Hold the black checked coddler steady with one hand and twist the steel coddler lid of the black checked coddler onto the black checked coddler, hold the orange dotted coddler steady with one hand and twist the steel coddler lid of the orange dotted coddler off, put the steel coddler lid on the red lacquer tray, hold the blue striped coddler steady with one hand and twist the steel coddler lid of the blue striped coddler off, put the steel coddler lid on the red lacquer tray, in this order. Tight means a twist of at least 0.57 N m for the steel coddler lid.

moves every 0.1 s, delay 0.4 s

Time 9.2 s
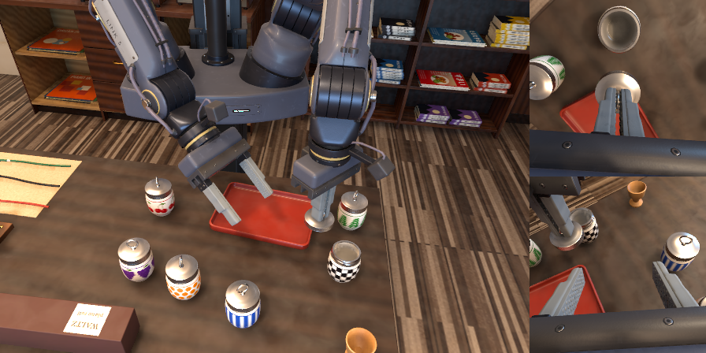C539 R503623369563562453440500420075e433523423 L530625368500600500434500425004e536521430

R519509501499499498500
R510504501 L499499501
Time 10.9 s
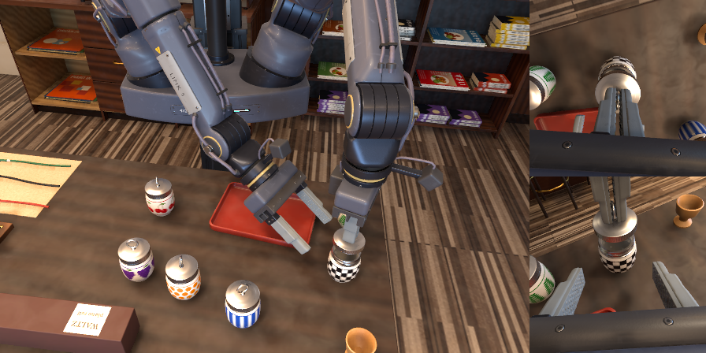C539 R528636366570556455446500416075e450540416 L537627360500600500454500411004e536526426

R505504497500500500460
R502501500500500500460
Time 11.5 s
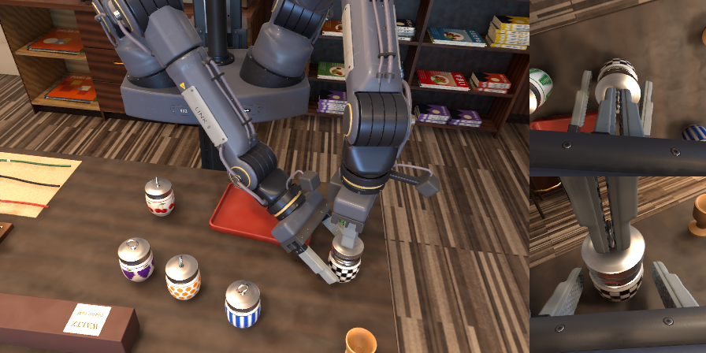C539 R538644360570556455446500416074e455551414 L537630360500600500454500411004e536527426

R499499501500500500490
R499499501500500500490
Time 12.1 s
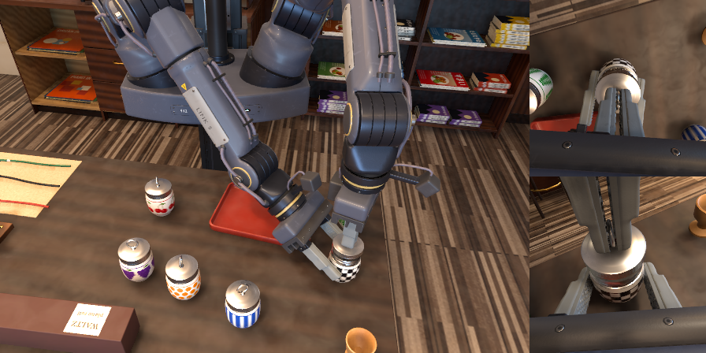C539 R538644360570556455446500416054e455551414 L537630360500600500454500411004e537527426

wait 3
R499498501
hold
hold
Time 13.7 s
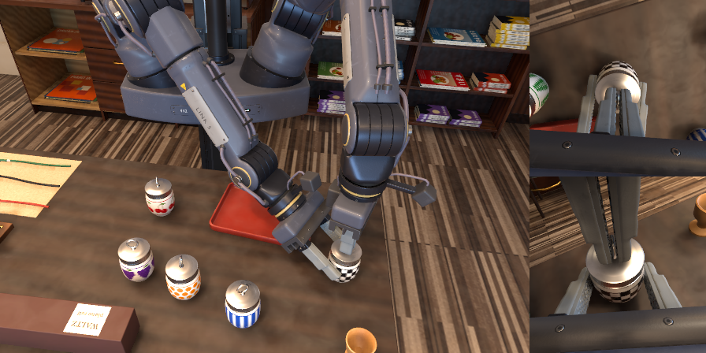C539 R538644360570556455446500416054e455551414 L537634360500600500436500423004e538529424

L500516503501557500500
R501500500 L500518503502557500500
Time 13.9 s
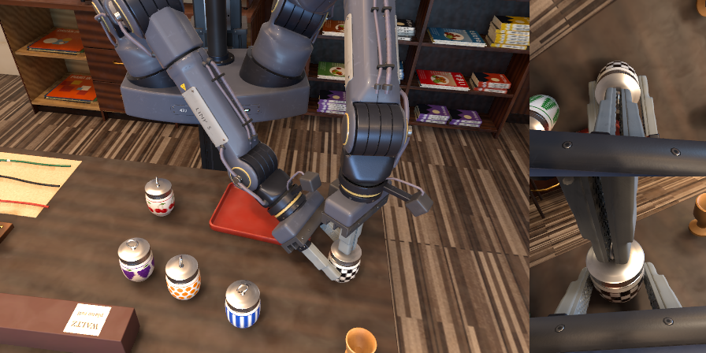C539 R538644360570556455446500416054e455551414 L537634360500600500416500446004e541530424

R501501500 L500520503502558501500
L500521503502558501500
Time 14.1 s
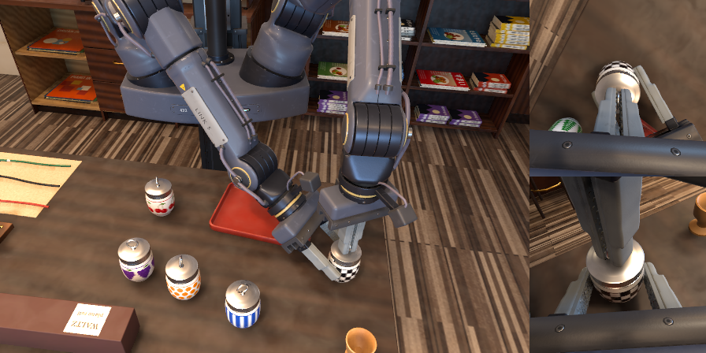C539 R538644360570556455446500416054e455552414 L537634360500600500400500494004e544531425

L500521504501559501500
L500521504501558500500
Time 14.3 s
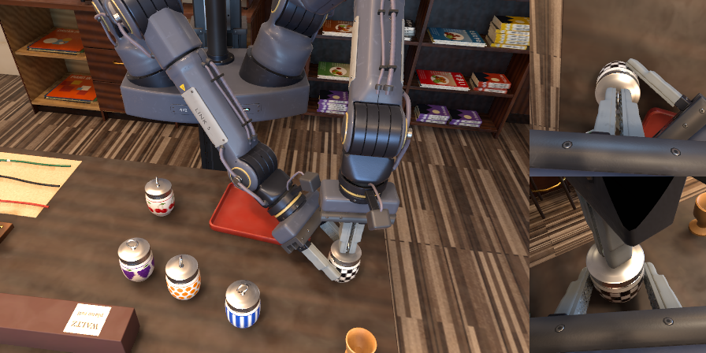C539 R538644360570556455446500416054e455552413 L537634360500600500403500525004e547533425

L500521504501558500500
L500521503502558501500
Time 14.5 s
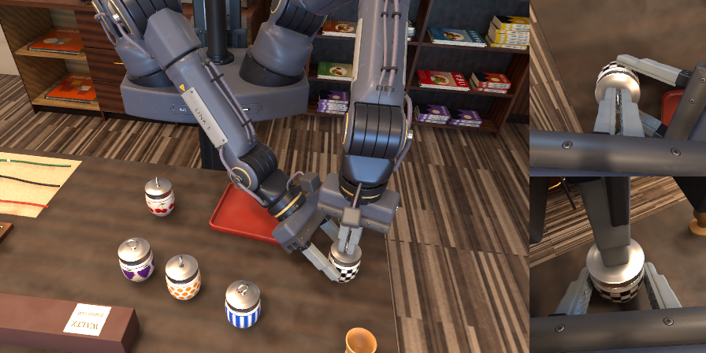C539 R538644360570556455446500416054e455552413 L537634360500600501421499562004e550534425

L500521503502557501500
L500521503501557501500e515520498
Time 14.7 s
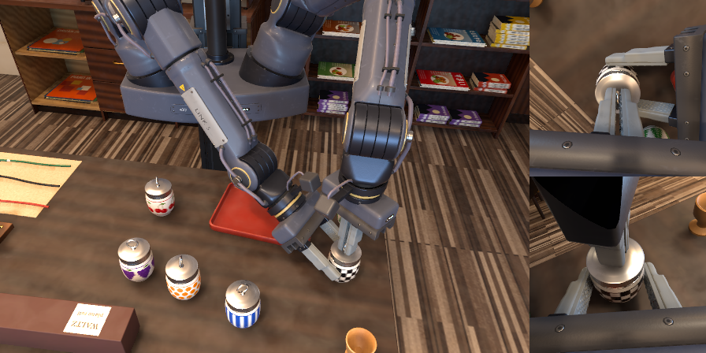C539 R538644360570556455446500416054e455552413 L537634360500600500453500588004e552536425

L500520504501558501500e515520498
L500520504501560501500
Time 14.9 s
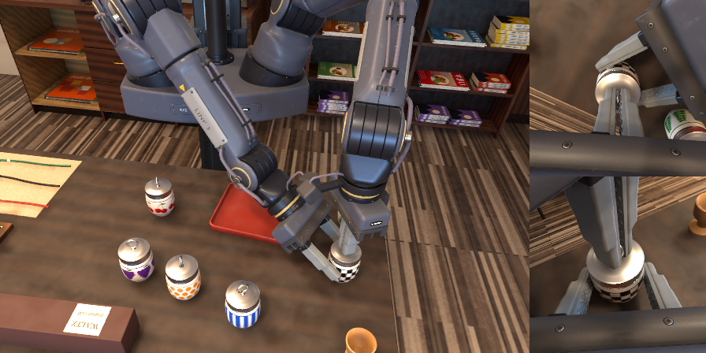C539 R538644360570556455446500416054e455552413 L537634360500600501493499600004e555537425

L500519503501556501500
L501519503501537500500
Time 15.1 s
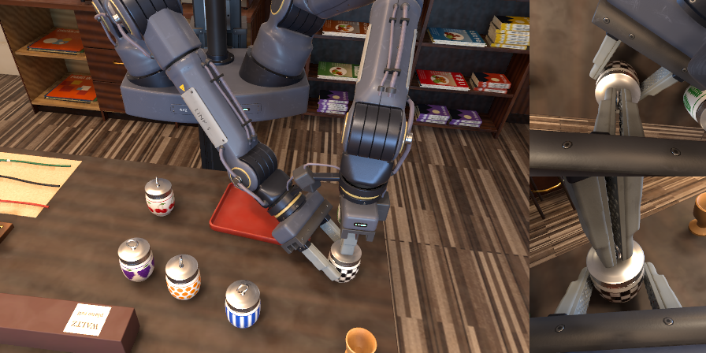C539 R538644360570556455445501416054e455552413 L537635360500600500541500591006e557539425

L501519503501517500500
hold
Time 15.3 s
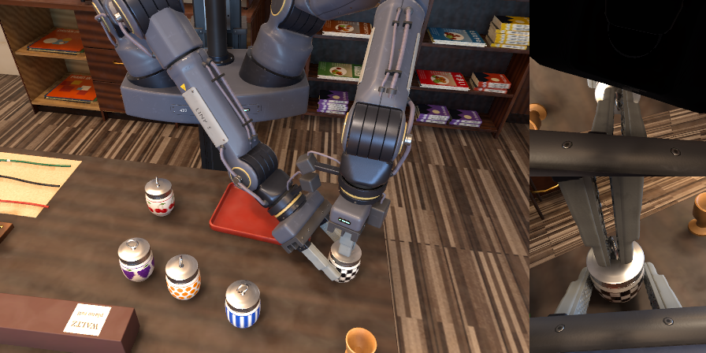C539 R538644360569556454444501417054e456552414 L537635360500600500566500575007e560541426

hold
R500500501 L500512503501490500500
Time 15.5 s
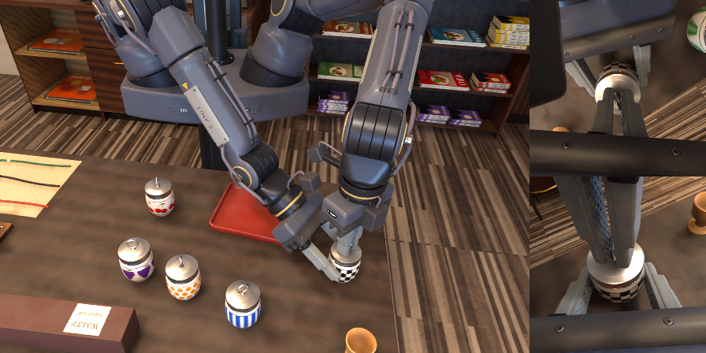C539 R538644359569556454444500417054e457551414 L537635360500600500585500553009e561542426

L499506502500477499500
R499500502 L499502501500473499500
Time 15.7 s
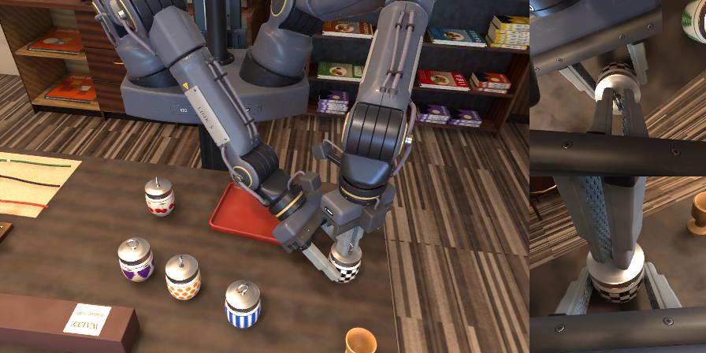C539 R538644359569556454444500417054e457551414 L537635360500600500586500551009e562543426

R499500502500499500521 L499500501499478500517
L499499501499487500500
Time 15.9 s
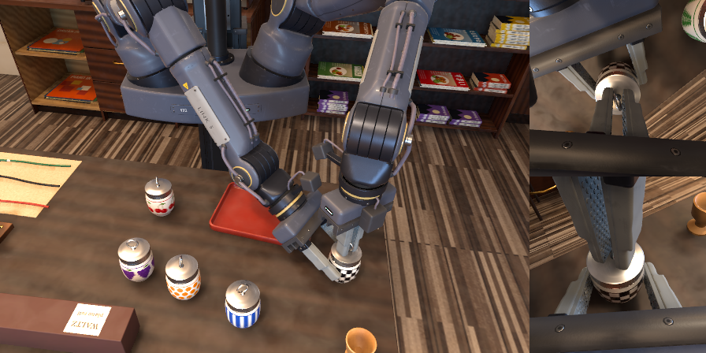C539 R538644359569556454445500417054e456552414 L537635360500600500583500555009e561542426

hold
hold
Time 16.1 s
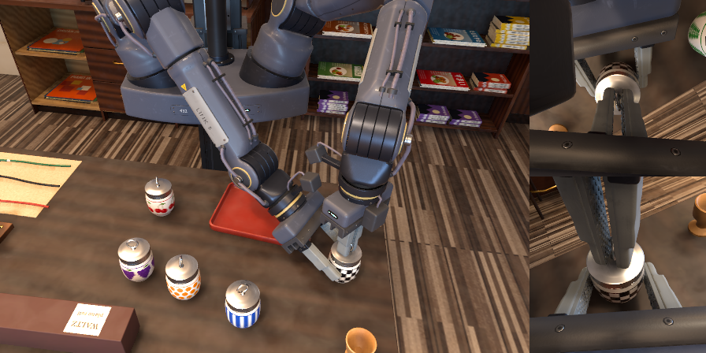C539 R538644359570556455445500416054e455551414 L537635360500600500568500574006e560541426

hold
hold
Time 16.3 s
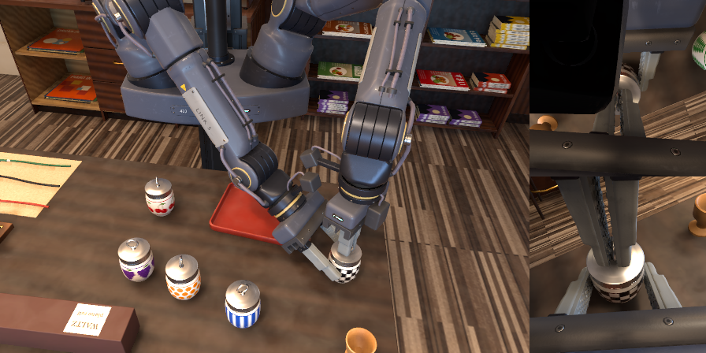C539 R538644359570556455446500416054e455551414 L537635360500600500561500579005e560540426

hold
hold
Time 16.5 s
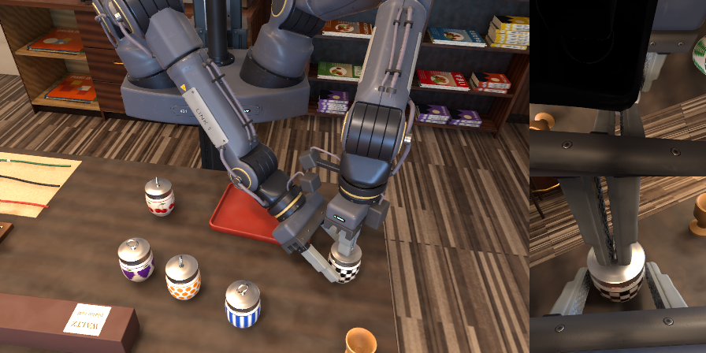C539 R538645360570556455446500416075e455551414 L537635360500600500561500579019e560540426

R494495504 L499497501
R487490508e499484505 L499495501
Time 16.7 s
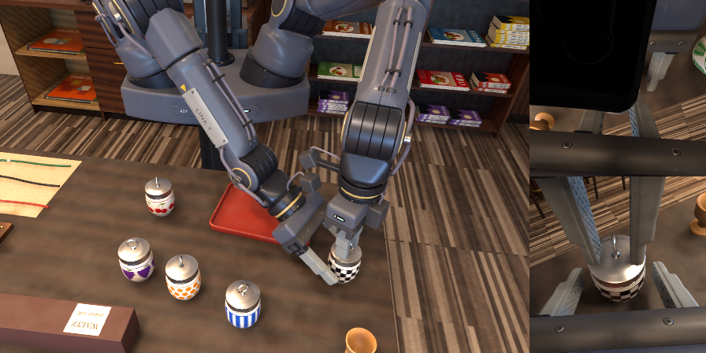C539 R538645360570556455446500416075e455551414 L537635360500600500562500579024e560539426

R477482514500502501500e497471510 L499490501
R468475516501506502496e496460517 L499486501
R459472511504516506500e510451533 L499481501500499500500
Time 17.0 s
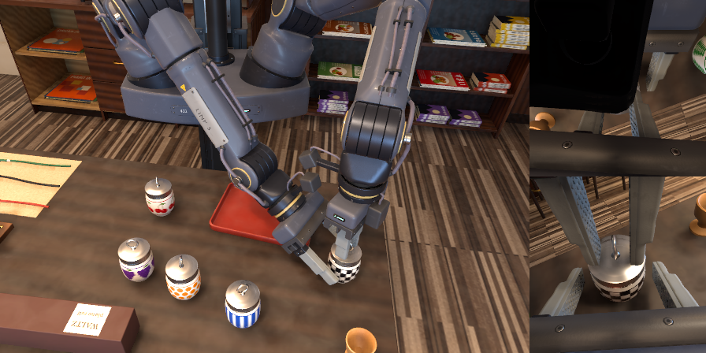C539 R537644360570556455446500416075e455550414 L537634360500600500562500579024e560539427

R452472503509528510491e529448553 L498477501500498500504
R449474493514539512500 L496473502502493503500
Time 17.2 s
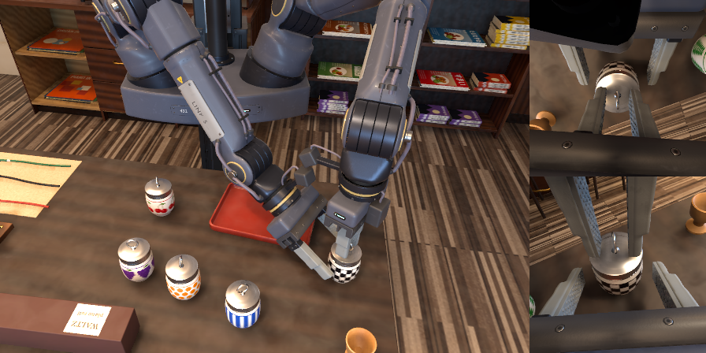C539 R533641363569556455445500416075e454544416 L537633360500600500562500579024e560538427

R446477485519547513485 L492470502503488505510
R445478482523552510500 L482475503505482509500
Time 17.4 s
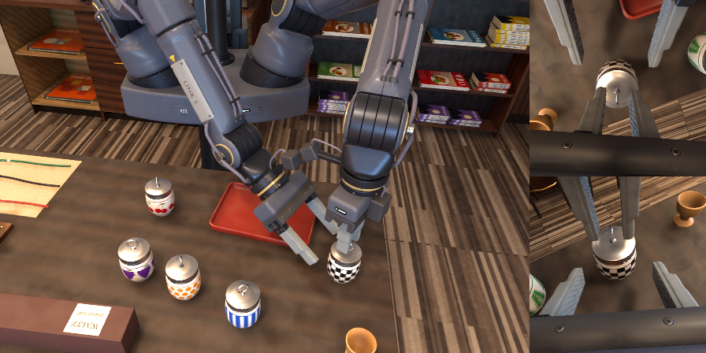C539 R525635365562560450437500422075e455534422 L537629360500600500561500579024e560537428

R446480484525554506495e535515525 L468484504506478513515
R447485486526553501500e513520492 L460496505506476515500
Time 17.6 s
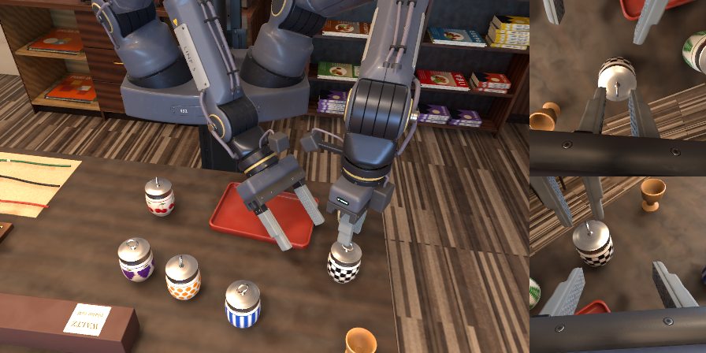C539 R514630364543570442419500441066e464525435 L536624361499600501558500581024e559535429

R445487486526554497494e496522469 L455504506505475516506
R448492487525553491500e481522455 L455510508503475516500
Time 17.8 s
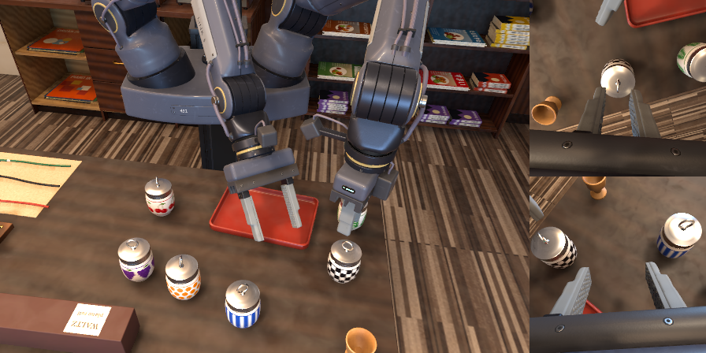C539 R503625360515581444403501475060e475524447 L533618361492600503547501588034e559533430

R451497486522553487495 L454512508502475517506
R461506489516552486500 L455512507500475517500
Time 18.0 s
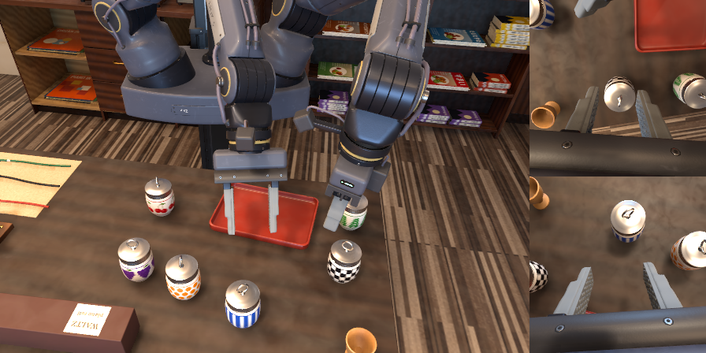C539 R489621357493593463402501522049e477527447 L523617362478597506527501596046e559534429

R474514493511553488494 L456513506498475517506
R487513497505553492500 L458512506496475517500
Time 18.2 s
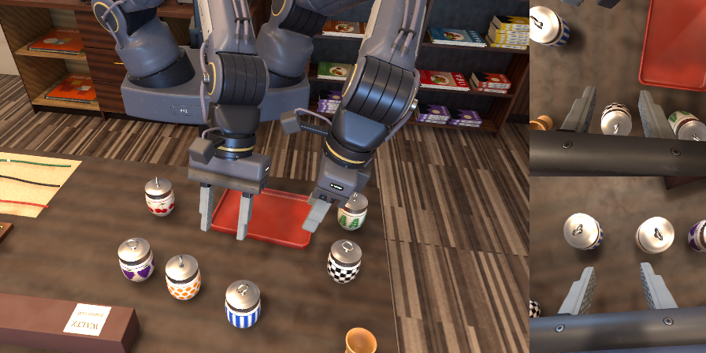C539 R481620355489597478413501549049e474531438 L516619363469595504513500599046e560534430

R495508499501552497495 L460513506495475517506
R500503501500552499500e510512501 L464513505494475516500
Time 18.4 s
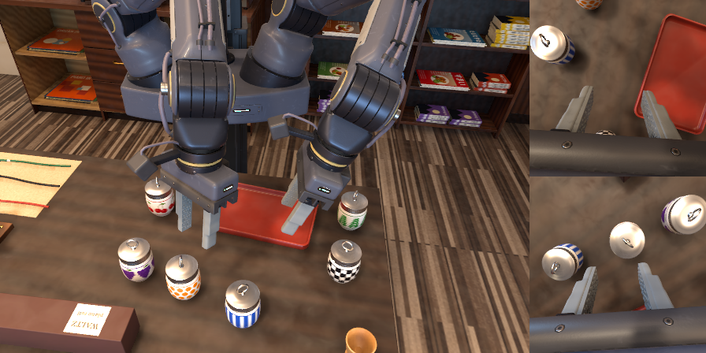C539 R472621352494600494438501578044e467535429 L506622365457590498495500600052e561534430

R500500501499552500494 L468512502492475515506
R499499501499552500500 L474510499490475514500
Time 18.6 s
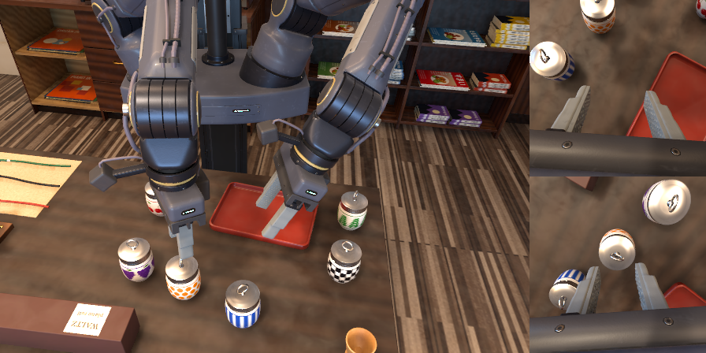C539 R469624351499600500472500596038e465538425 L498624366448585487477500597058e563535431

R499499501500552500496 L479509497490476513504
R500500501500551500500 L485508495490478511500
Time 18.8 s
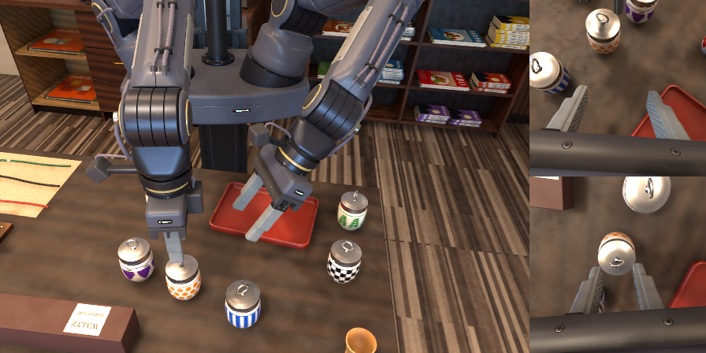C539 R469625351500600501510499599033e467541425 L490627367442577474459500591064e564536431

R500500501500547500500 L489506493492481508500
R499499501500535500500 L493503494495488504500
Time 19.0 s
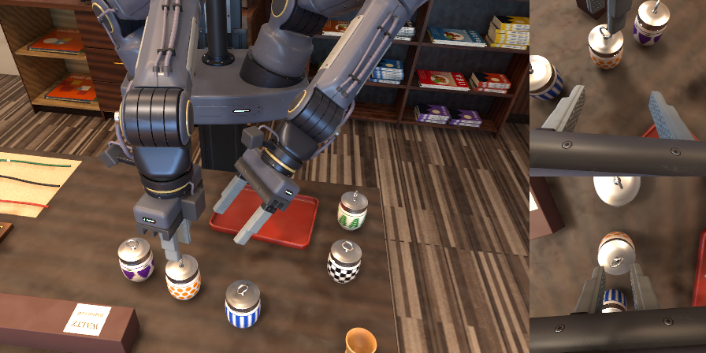C539 R469625351500600500555500584023e469542426 L483630366441567455439500580074e564538430

R498499501500522500500 L496502496497494501500
R499499501499511500500
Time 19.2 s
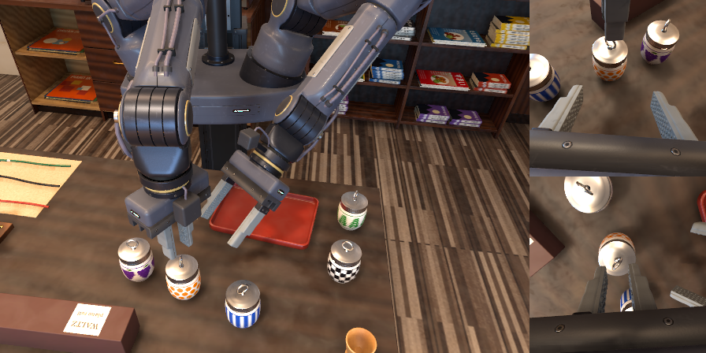C539 R469625351500600500576500565023e470543426 L481632365443561445430500572074e563541427

R500500501500504500497
R500499501500501500497
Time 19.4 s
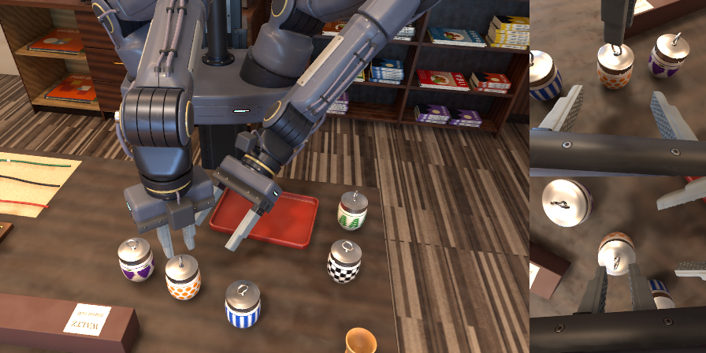C539 R469625351500600500591500542023e471544426 L479632364447557437423500564074e560543425

R499500501500500500497
hold
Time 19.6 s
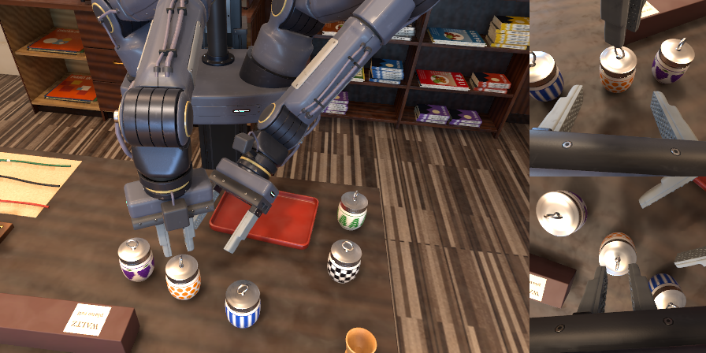C539 R469625351500600500594500533023e471544427 L479633363448556435422500563074e559544424

R499499501
hold
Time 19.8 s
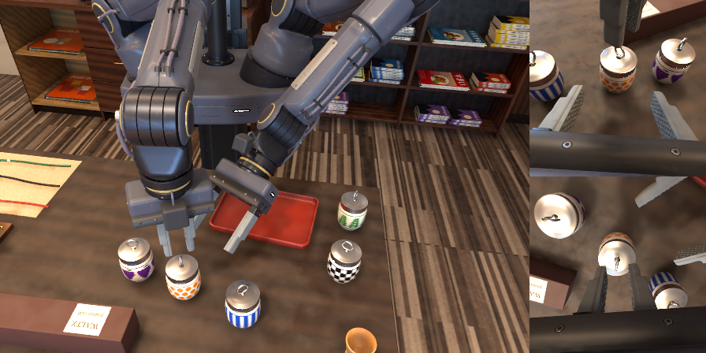C539 R469625351500600500595500532020e471544426 L479633363448556435422500563074e559544424

hold
hold
R499504501500504500500 L495505494
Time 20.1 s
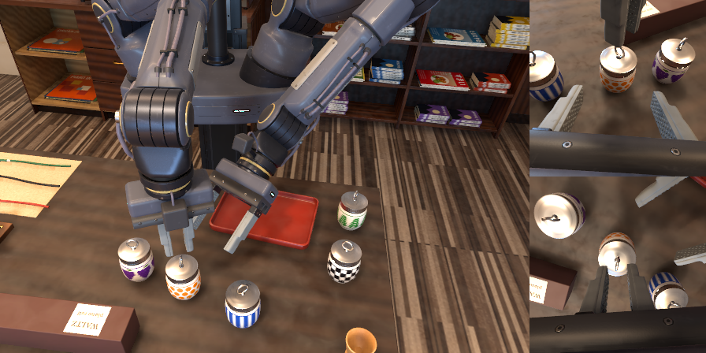C539 R469625351500600500595500533020e471544426 L479633363448556435422500563074e559544424

R499509501500508500500 L489511487
R499514500500509500500e504513497 L483517480
R499516500500509500500 L480520476
R500516501 L482518478
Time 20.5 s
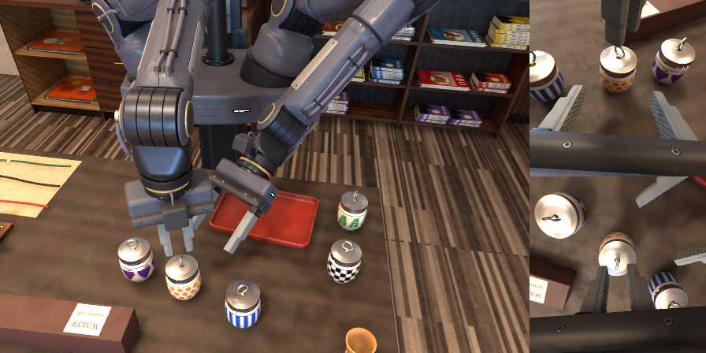C539 R469626351500600500595500531020e471545426 L479634362448556435422500563074e559545423

R500512501 L486514484500500500500
R500507502 L491509490
